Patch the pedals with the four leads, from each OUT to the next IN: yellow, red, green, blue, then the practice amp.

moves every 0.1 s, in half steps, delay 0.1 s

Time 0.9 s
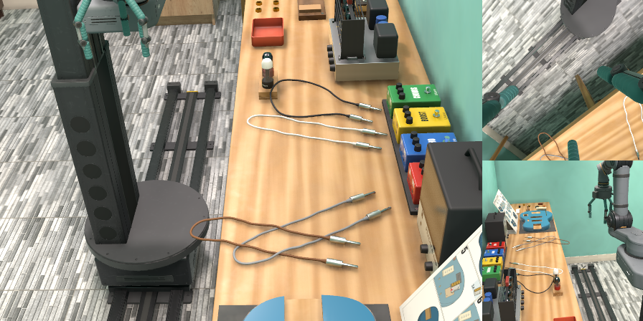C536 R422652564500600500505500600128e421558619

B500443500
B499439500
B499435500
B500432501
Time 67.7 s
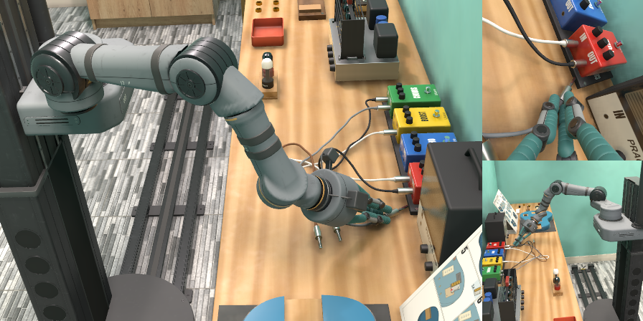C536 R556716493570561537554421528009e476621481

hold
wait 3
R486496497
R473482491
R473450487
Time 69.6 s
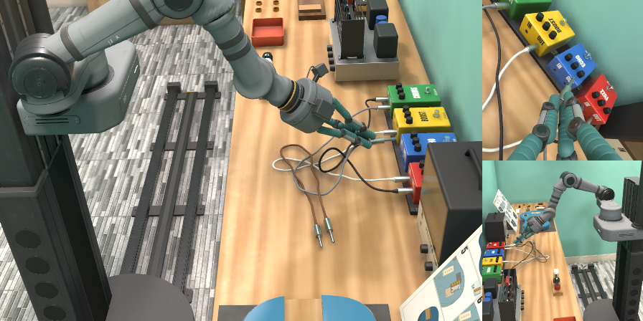C536 R553696534578562509562421505009e464601523

R508558537500526500500
R509552515500518498500
R505536507500508498500
R502518502
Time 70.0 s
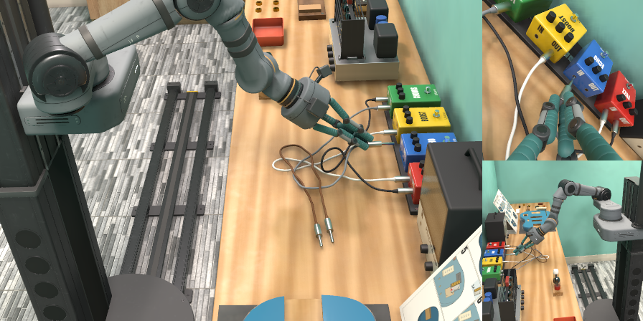C536 R555708545578562495562421495009e470611538

hold
hold
hold
hold
hold
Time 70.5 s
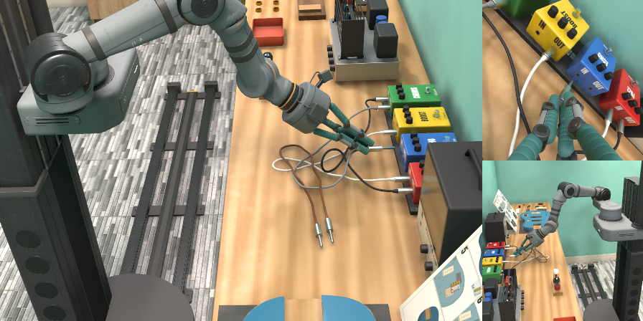C536 R555709545579562495561421494009e470612538

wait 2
R506500497500504500500
R511502495500508500500
R512502497
R514500497
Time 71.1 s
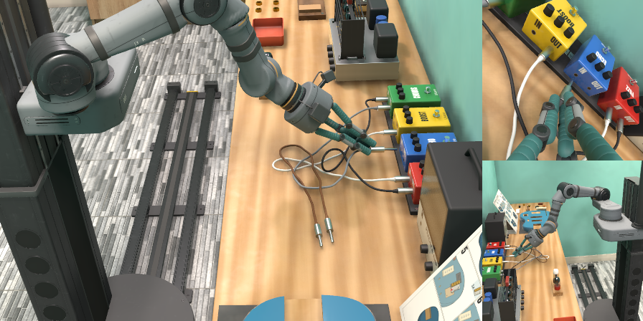C536 R557709544578562493561421492009e471612539

R516500498500502500500
R518500498
R524498500
R528498499
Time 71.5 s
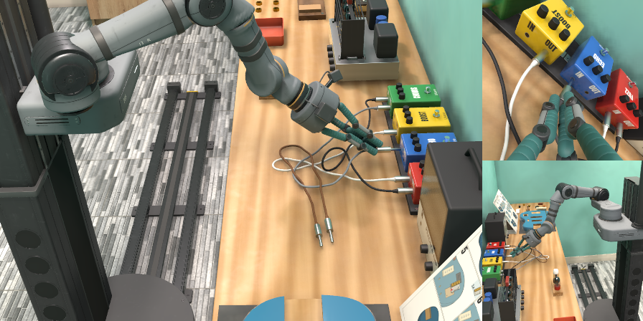C536 R560709544578562492561421492009e474613539

R534498499
R538496498
R540494498
R538494498
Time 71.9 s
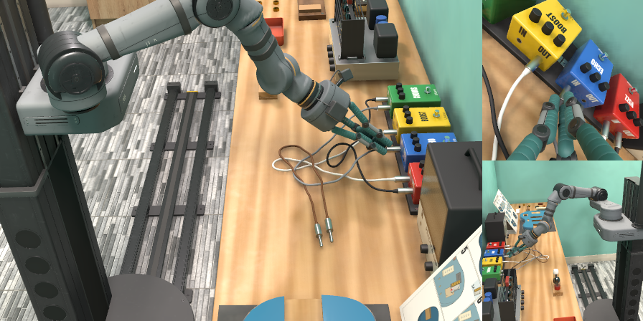C536 R566709544577564492563423491009e478614538

hold
hold
R522494498
R512496499
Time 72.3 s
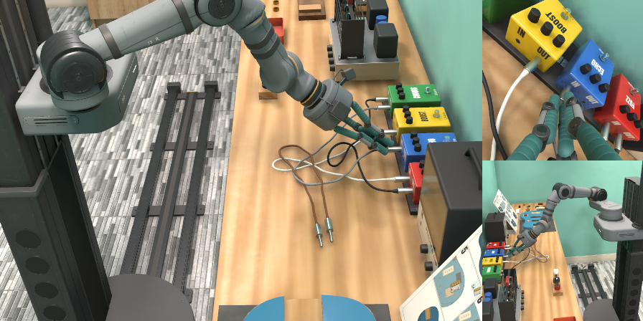C536 R566709544576564492564423491009e479613538

R504496500
R498496500
hold
R498498500
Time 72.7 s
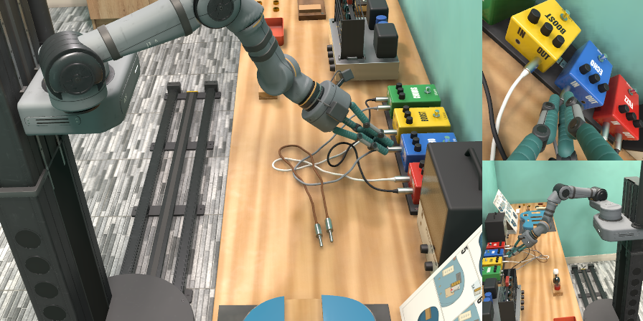C536 R566709544578562492561422492009e477614538

hold
hold
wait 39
R500496500500500500515
R500490500
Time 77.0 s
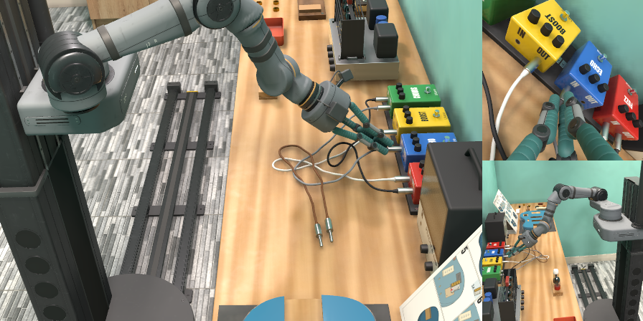C536 R566709544578562492561421492009e477614538

R500482498
R498476498500502500500
R496464498500514500500
R494452497500528500500
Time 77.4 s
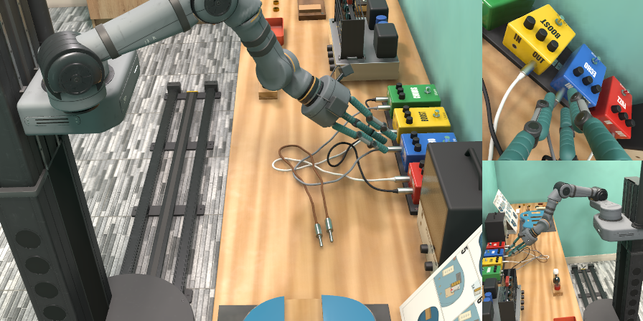C536 R565703543578562489561421489024e476609539

R490444495498536500500
R485442488498538502500
R472452475500538502500
R464466462500538502500
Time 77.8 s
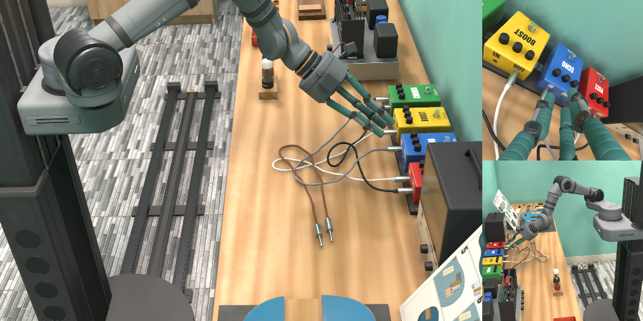C536 R562692541572562470556422474024e477599547

R458482454498538500500
R457496451498538500500
R455504449498538500500
R455504449500538500500
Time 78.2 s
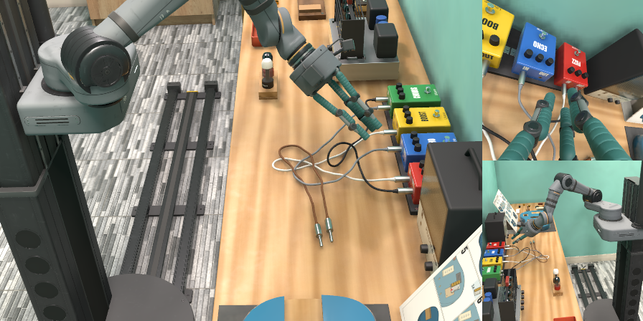C536 R554690532563562453549422461024e477596549

R455502449500538502500e506506503
R455502451498538502500
R455504449498538500500
R455504451500536500500
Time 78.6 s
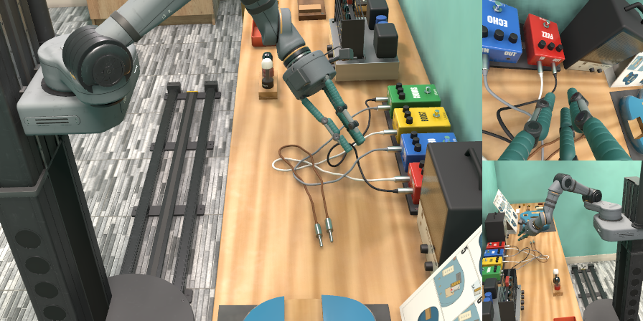C536 R544690521548562438536422449024e478597550

R455504449500536502500
R455504449500538502500
R458512454500538500500
R462524460498536500500
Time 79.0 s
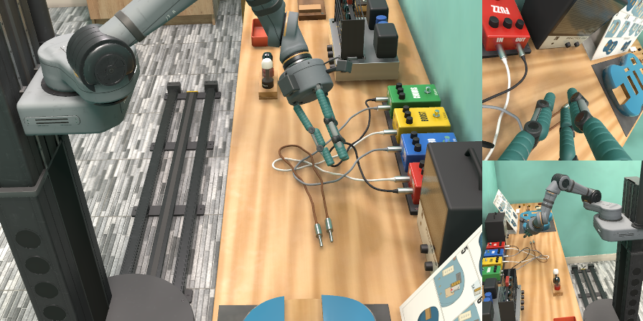C536 R533692510526563427520422440024e482598548

R471542473498536502500
R479556486500536502500
R490558497500536500500
R496552502500534500500
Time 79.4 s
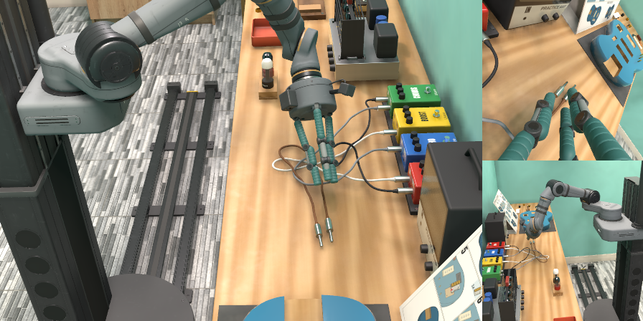C536 R528702506505562422503422438024e492609550

R498540502500528500500
R498530502500522500500e524544500
R498516502500512500500
hold
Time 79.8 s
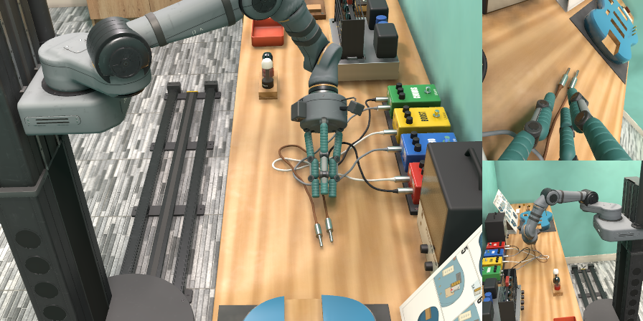C536 R527709506491562422493422438024e498618551

hold
R502502480500494500496
R506508460500486500500
R507520452500484500500
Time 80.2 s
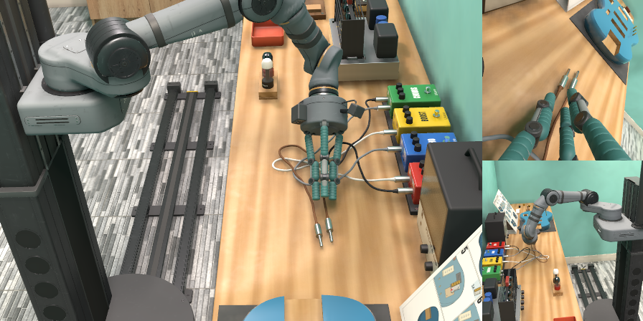C536 R528710502495562422496422438020e497618548

R504528460500484500500
R502528478500490500500
R503520492
R502510498
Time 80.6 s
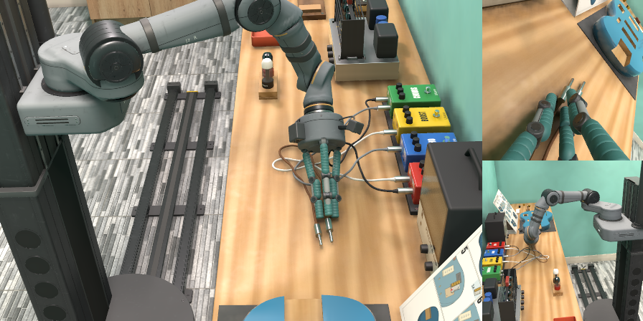C536 R528715497500562421500421438020e497621545

R500506500500498500480
R498508500
R498510500
hold
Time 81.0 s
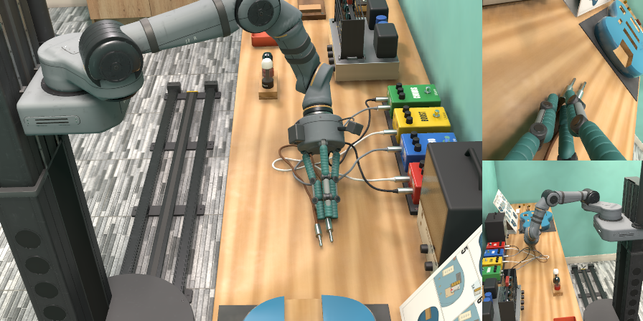C536 R528716497501562421501421438009e496621545

hold
hold
hold
hold
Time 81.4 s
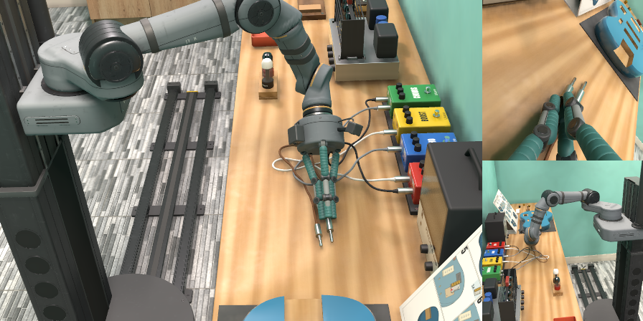C536 R528716497501561421501421439007e496621545

hold
hold
R498500498502502500510
R498496498
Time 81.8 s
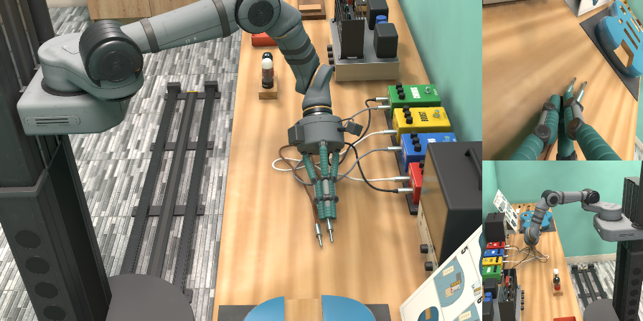C536 R528716497501562421501421439007e496621545

R500490496510500499500
R501486494518500500500
R499492494
R500502498506500501500
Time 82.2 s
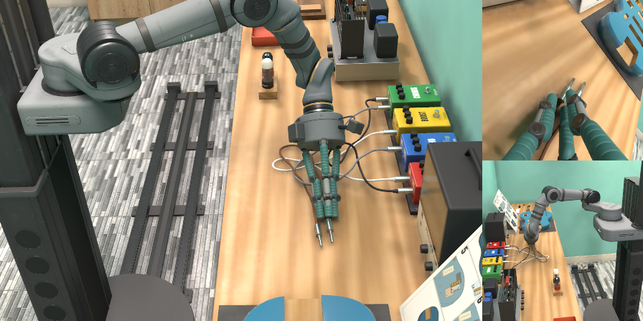C536 R528714495501568427501427432017e495615541

hold
R502500500500500500483
R500502500
R500504502
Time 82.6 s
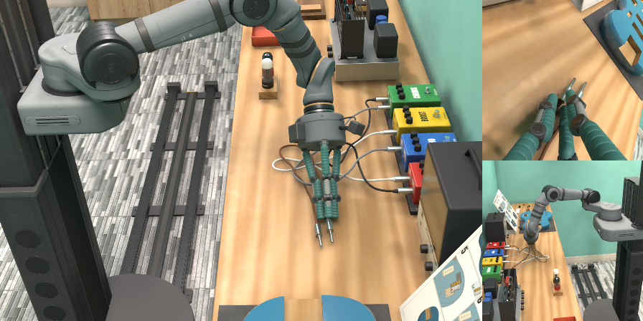C536 R528714496501569427501427431011e495615540

R500504502
hold
hold
hold
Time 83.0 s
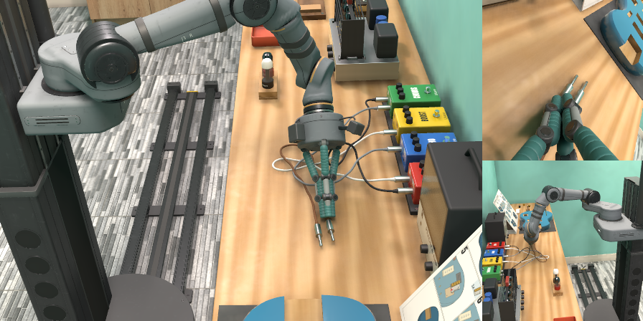C536 R528715496501569427501427431002e495616541

hold
hold
R500498498500500500516
R500494498498500500500
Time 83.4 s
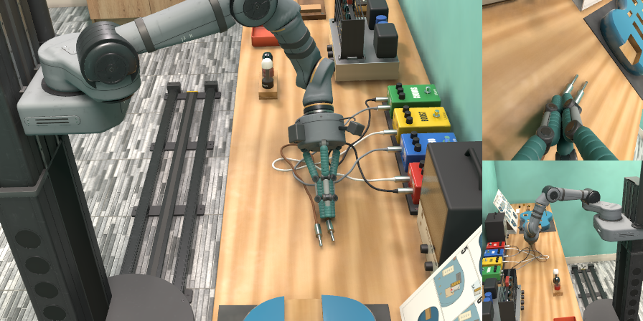C536 R528715496501569427501427431003e495615541

R503498494490500499500
R505504494482502500500
R502508496
R502508500496500500500
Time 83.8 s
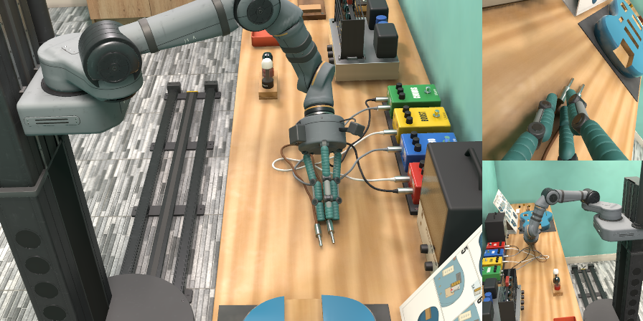C536 R529715495500562422501422438018e497620543

hold
R500504498500500500482
R500506498
R498508498
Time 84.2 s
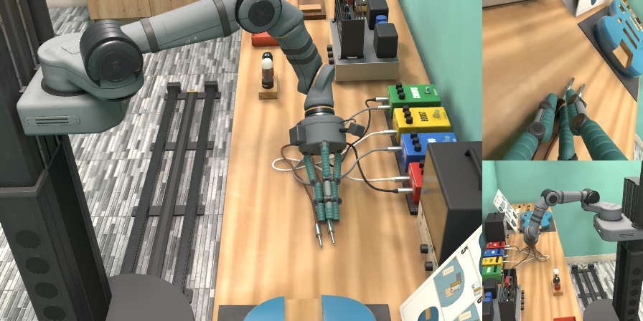C536 R528715495500562421500421438013e497621544

hold
hold
hold
hold
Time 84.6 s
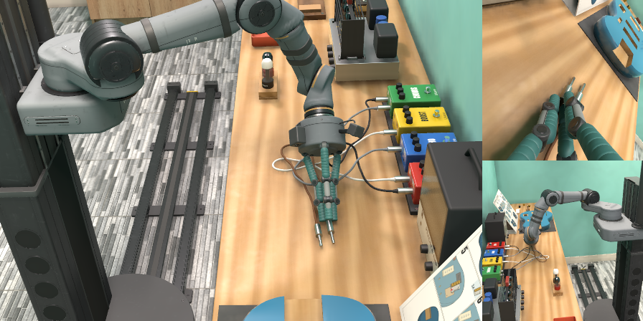C536 R528716495500562421500421438009e497621544

R502492498500496500500
R502480498500490500500e480480494
R502462498500480498500
R502448498500470498500
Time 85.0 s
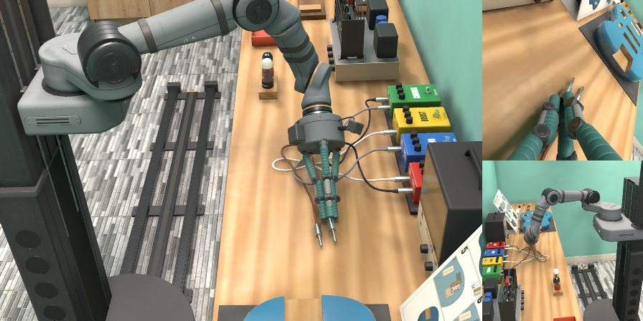C536 R529711495507562422505421439009e493616543

R504440500500464500500
R506438503498464500500
R513440507498464500500
R522446516498464500500
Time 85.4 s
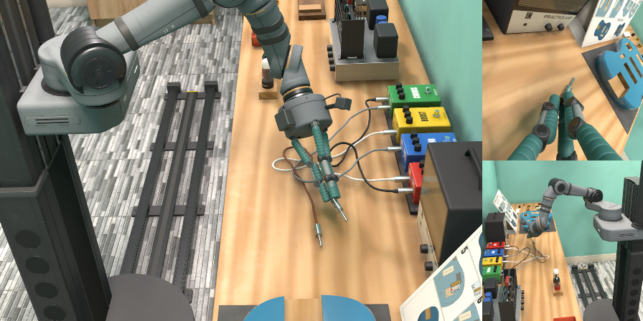C536 R531698495529561426521421443009e482602540

R534464525498464498500
R545480535498464498500
R550492541498464498500
R548498543498464500500
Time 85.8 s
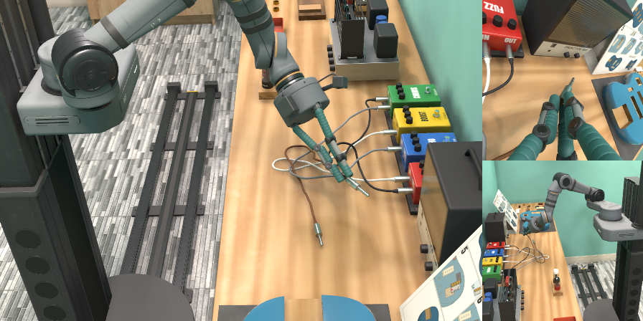C536 R539693502548560436535420451009e476597539

R544502547500462498500
R541502548500462498500e479508492
R533502554500462498500
R526504557500462498500
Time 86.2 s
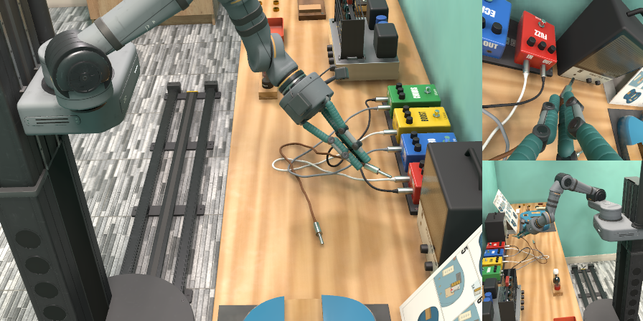C536 R547693511563559449545419462009e474598538

R518506562500462498500
R512508561500462500500
R508514561500464500500
R508522557500464498500
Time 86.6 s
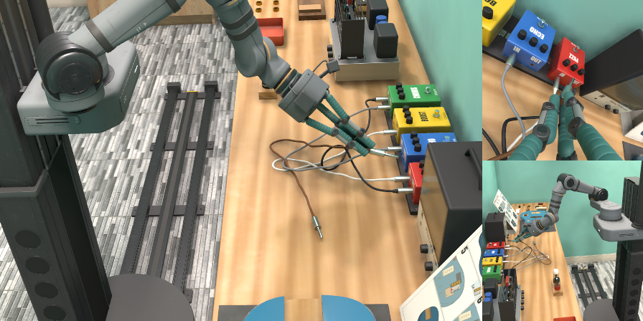C536 R551694524575558468553419476009e470599538

R509536547498462498500
R509548533500462498500
R506552519502470500500
R503546508502480500500
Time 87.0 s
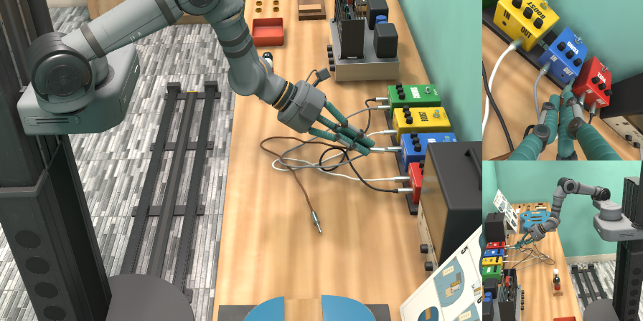C536 R553703534581557488556418492009e470606535

R504534504500490500500
R502524502
R502512500
hold
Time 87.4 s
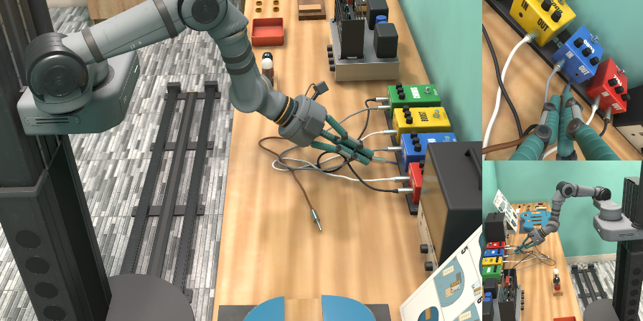C536 R554710535582557494557418495006e472612533

hold
hold
hold
R500502500499500490500
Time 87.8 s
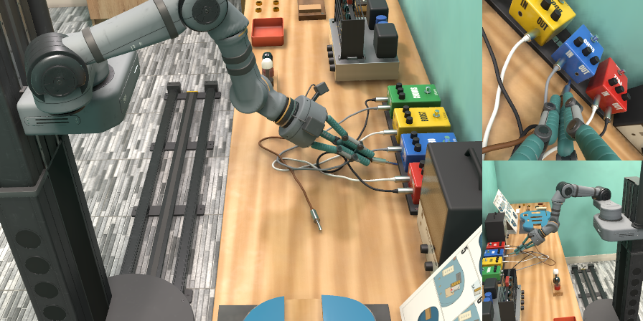C536 R554710535582557494557418495006e472613533

R498504500498500480500
R496506500498500476500
R496506500500500476500
R498506500500500476500
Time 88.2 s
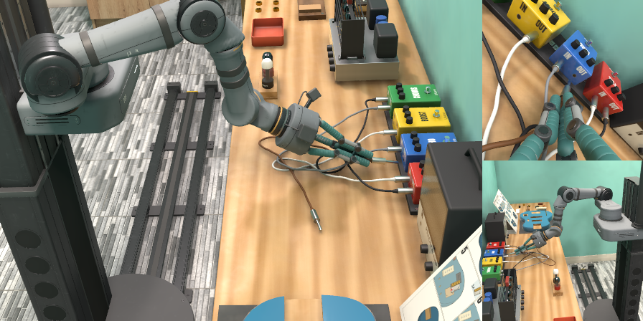C536 R553710535589545493545411496006e470620534

R498504500498500476500
hold
hold
R500500500500500500500
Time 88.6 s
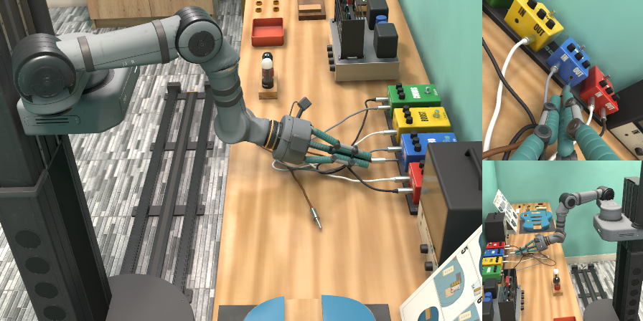C536 R553711535594533493533406497006e468630535

hold
hold
R506500499500498500500
R510502497
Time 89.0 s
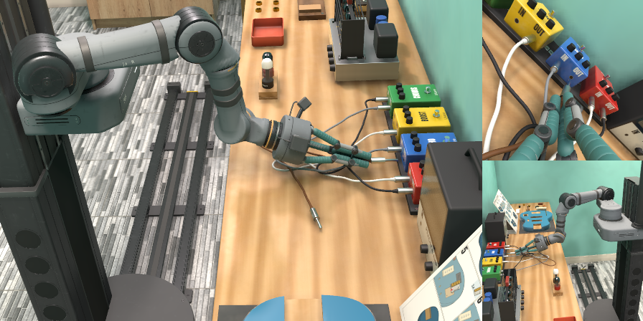C536 R553711534594533493533406497006e468630534

R512502497
R514500499
R516498500
R516500500
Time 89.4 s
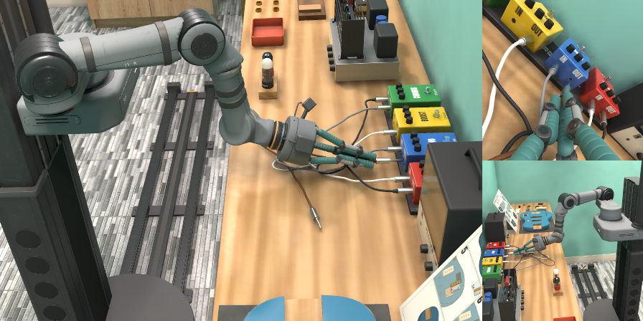C536 R556711534594533494533406497006e470631534

R510500501
hold
hold
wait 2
R514500497
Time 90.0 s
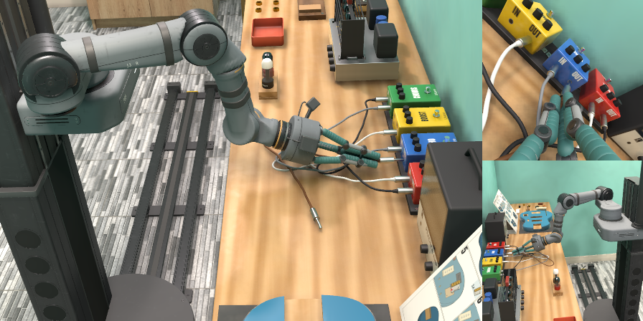C536 R558711534594533494533406497006e470631533

R528498497
R536498498
R538496498
R538494498
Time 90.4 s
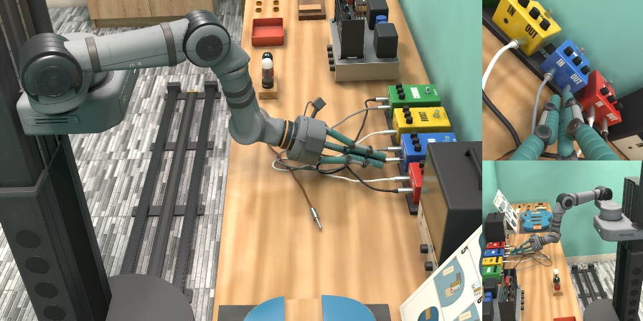C536 R561711534594534494534406497006e473631532

R534498497
R522496498
hold
R514498499
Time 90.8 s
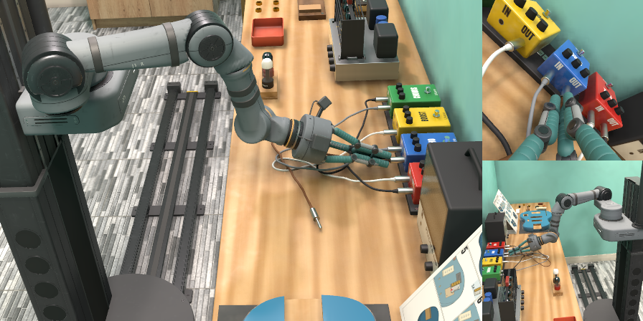C536 R564711534594534494534406497006e474631532

R508498499
R502498500
R498500500
R496500500
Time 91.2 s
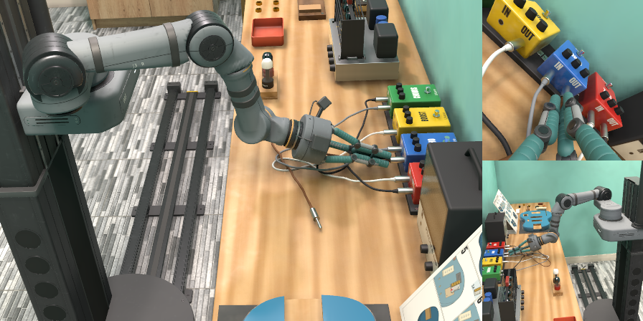C536 R564711534594533494533406497006e473632532

hold
hold
R498496500500500500518
R500492500
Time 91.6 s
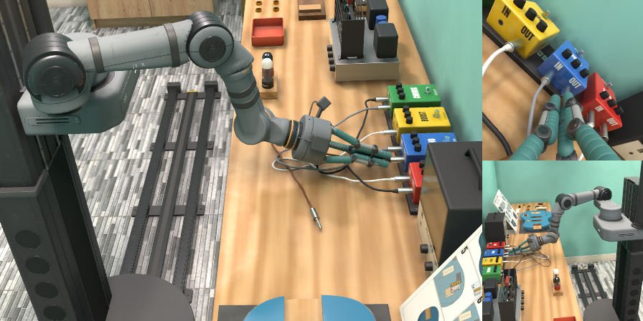C536 R564711534594533494533406497006e473632532

R498482498
R496476498500504500500
R496462500502516502500
R496452502505528507500
